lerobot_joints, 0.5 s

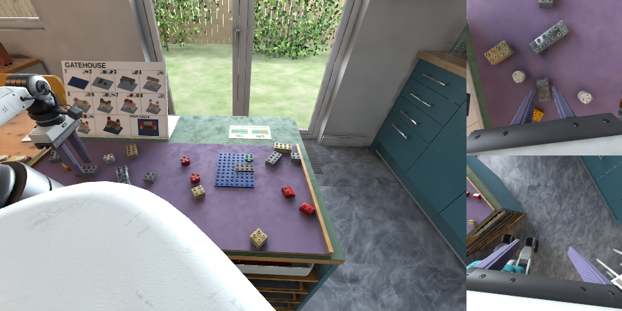R joints 134 55 -95 105 -57 112 -125, 360 -270 347, 0 0 -100, 0 -100 0, 128. L joints 107 125 -99 76 -101 92 -88, 78 744 51, 0 0 -100, -64 -77 0, 42. Torso joints 306. Base. Head 48 41. Camera 126 63 503, 51 56 -66, 74 -67 0
{"right_j1.pos": 133.6, "right_j2.pos": 55.4, "right_j3.pos": -95.2, "right_j4.pos": 105.0, "right_j5.pos": -56.7, "right_j6.pos": 112.3, "right_j7.pos": -124.8, "right_grip.pos": 100, "left_j1.pos": 106.9, "left_j2.pos": 125.3, "left_j3.pos": -98.8, "left_j4.pos": 76.0, "left_j5.pos": -100.6, "left_j6.pos": 92.4, "left_j7.pos": -88.4, "left_grip.pos": 32, "t1.pos": 305.7, "forward.pos": 0.0, "left.pos": 0.0, "turn_left.pos": 0.0, "pan.pos": 48.0, "tilt.pos": 41.0}

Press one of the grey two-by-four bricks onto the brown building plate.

{"right_j1.pos": 133.5, "right_j2.pos": 55.5, "right_j3.pos": -95.3, "right_j4.pos": 105.1, "right_j5.pos": -56.7, "right_j6.pos": 112.2, "right_j7.pos": -124.8, "right_grip.pos": 100, "left_j1.pos": 109.6, "left_j2.pos": 125.6, "left_j3.pos": -102.3, "left_j4.pos": 75.3, "left_j5.pos": -101.8, "left_j6.pos": 90.7, "left_j7.pos": -88.4, "left_grip.pos": 32, "t1.pos": 306.3, "forward.pos": 0.0, "left.pos": -0.1, "turn_left.pos": 0.0, "pan.pos": 47.9, "tilt.pos": 41.0}
